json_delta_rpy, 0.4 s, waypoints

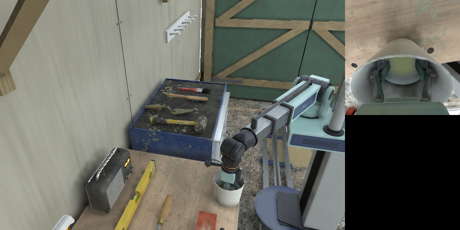R 404 562 40, 0 0 -100, -18 -98 0, 67. Camera 393 1348 898, 25 -81 -53, -96 -27 -3

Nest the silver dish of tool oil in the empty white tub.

{"arm": {"position": {"x": -0.1, "y": 0.8, "z": -14.0}, "rotation": {"roll": 0.0, "pitch": 0.0, "yaw": -2.5}}}
